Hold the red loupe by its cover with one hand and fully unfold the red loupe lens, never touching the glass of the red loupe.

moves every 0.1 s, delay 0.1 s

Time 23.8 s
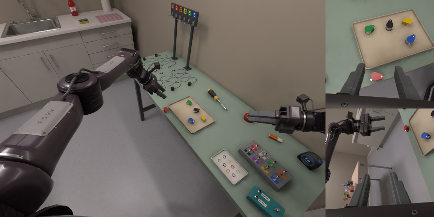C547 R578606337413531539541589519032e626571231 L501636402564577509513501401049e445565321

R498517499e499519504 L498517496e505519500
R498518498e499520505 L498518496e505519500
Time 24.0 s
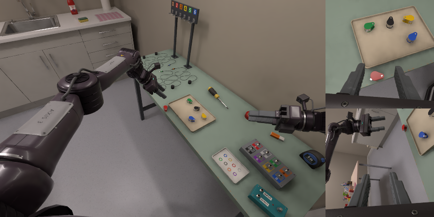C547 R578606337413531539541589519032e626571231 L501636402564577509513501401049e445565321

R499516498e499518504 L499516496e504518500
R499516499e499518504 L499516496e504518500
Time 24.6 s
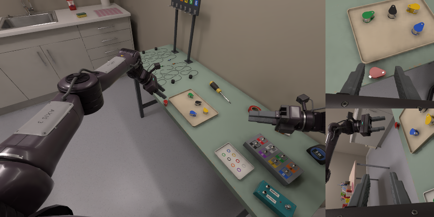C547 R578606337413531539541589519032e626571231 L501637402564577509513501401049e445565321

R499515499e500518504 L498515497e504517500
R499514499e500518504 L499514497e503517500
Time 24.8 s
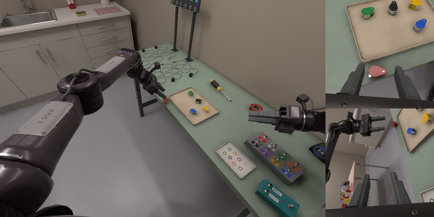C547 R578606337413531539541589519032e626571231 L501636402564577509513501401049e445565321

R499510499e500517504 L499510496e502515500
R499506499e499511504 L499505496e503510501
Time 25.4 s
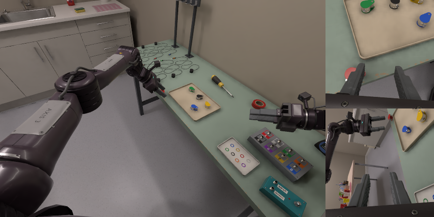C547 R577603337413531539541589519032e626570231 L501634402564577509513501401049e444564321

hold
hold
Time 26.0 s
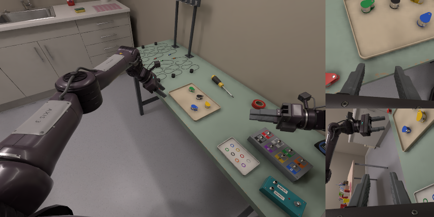C547 R578604337413531539541589519032e626570231 L501634403564577509514501401049e445564322

L492499518502489499500e501502501
L492500519502488498500e500504500
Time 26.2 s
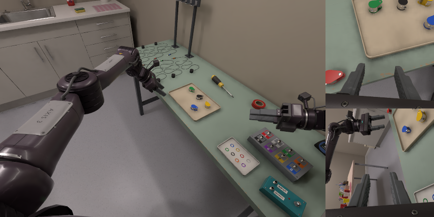C547 R578604337413531539541589519032e626570231 L500634406563576514521501402049e446564321

L493503515502490498500e506506499
L496505511502492499500e509506499
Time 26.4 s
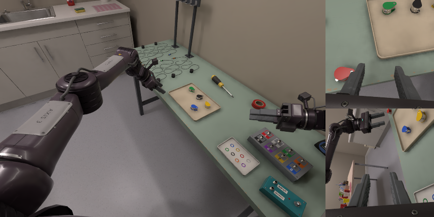C547 R578604337413531539541589519032e626570231 L498634411563575521529502404049e445565321

L499504505e507504499
L499501499e505502500
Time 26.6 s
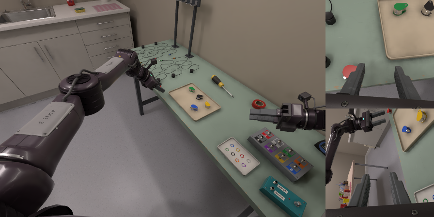C547 R578603337413531539541589519032e626570231 L498635415562574525535503406049e446566321

Le504501500
hold
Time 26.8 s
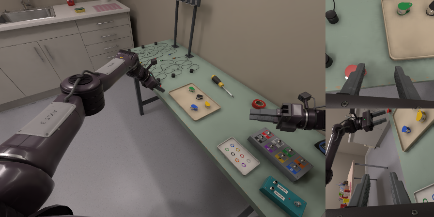C547 R578603337413531539541589519032e626570231 L497636415562574526536503407049e446566321

hold
hold
L493497506503495500500
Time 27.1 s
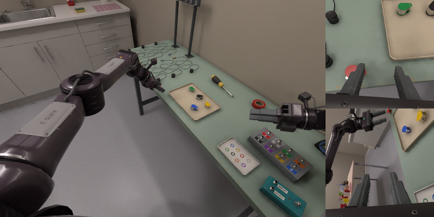C547 R578603337413531539541589519032e626570231 L497636415562574526536503407049e446566321

L488494517506491500500
L486497518507491501500
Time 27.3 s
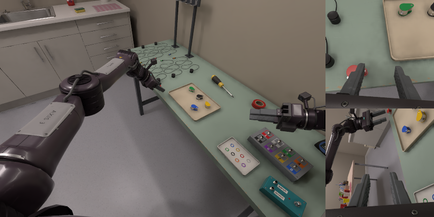C547 R578604337413531539540589519032e626570231 L497635417561574529539505408049e445566321

L490500515506492501500
L494501507
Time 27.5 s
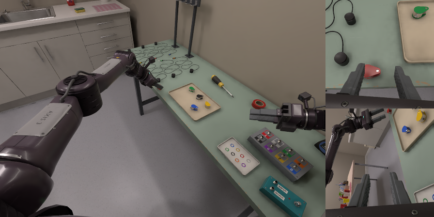C547 R578603337413531539541589519032e626570231 L494635422558573537545510411049e443567321

hold
L500498497
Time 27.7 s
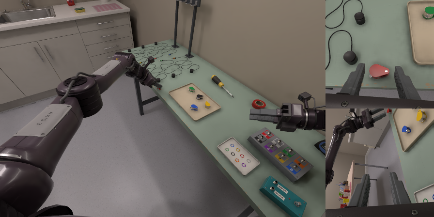C547 R578603337413531539541589519032e626570231 L493635425556572541548512413049e444568321

hold
hold
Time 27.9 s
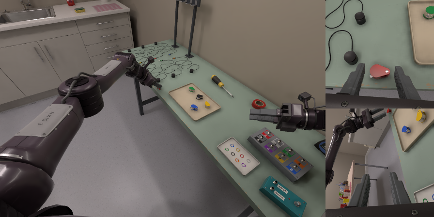C547 R578604337413531539541589519032e626570231 L493635425556572541548512413049e445568321

hold
hold
L501506498
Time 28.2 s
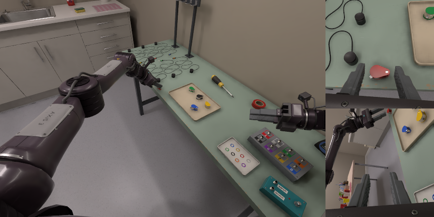C547 R578603337413531539541589519032e626570231 L493635425556572541548512413049e445568321

L503508500
L505506501501501500500
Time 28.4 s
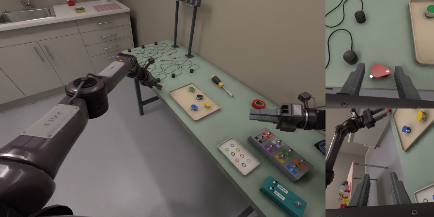C547 R578603337413531539541589519032e627570231 L494637425556572541548512413049e449568321

L502507499
L500508496
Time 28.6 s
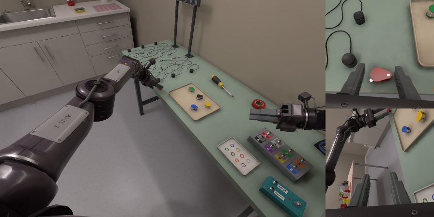C547 R577604337413531539540589519032e626570231 L494639426556572541547513413049e453570320

L499505497
L499502496
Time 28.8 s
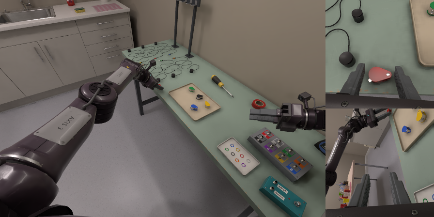C547 R578603337413531539541589519032e626570231 L495641427556572541548512413049e454572320

hold
hold
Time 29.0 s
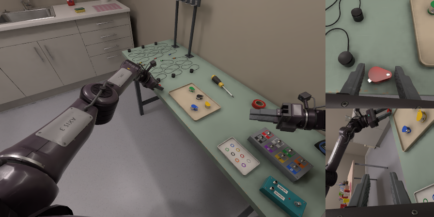C547 R578603337413531539541589519032e626570231 L495641427556572541548512413049e454572319

L498499496500500500495
hold
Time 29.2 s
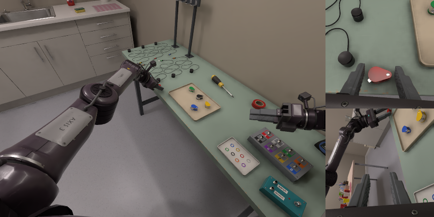C547 R578604337413531539541589519032e626570231 L495641427556572541548513413049e454572319

hold
hold
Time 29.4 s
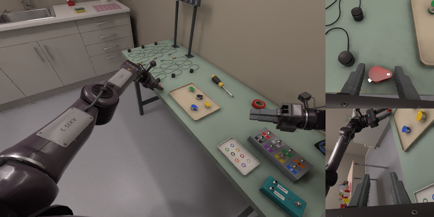C547 R578604337413531539541589519032e626570231 L495642427556572541548512413044e454573319

L499498495501500499495
hold
